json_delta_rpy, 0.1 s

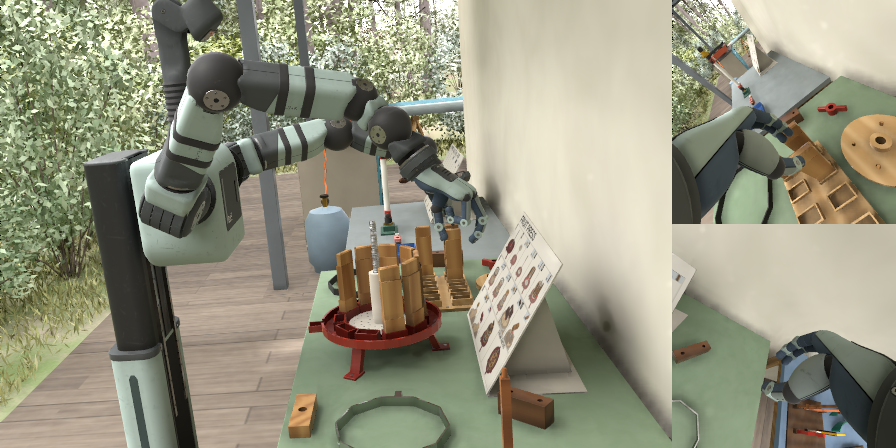R 577 -347 386, 1 0 -100, 92 -39 1, 36, tips 12 15 104, 19 64 105, 6 63 105, -8 34 55. L 628 470 203, 26 1 -97, 1 -100 0, 30, tips 12 -18 104, 20 -60 105, 6 -61 105, -8 -34 55. Base. Camera 486 -1419 686, -9 97 -24, 99 7 -10

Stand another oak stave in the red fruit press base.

{"left": {"position": {"x": 0.1, "y": -0.2, "z": -2.0}, "rotation": {"roll": -0.2, "pitch": 0.0, "yaw": 0.0}}}
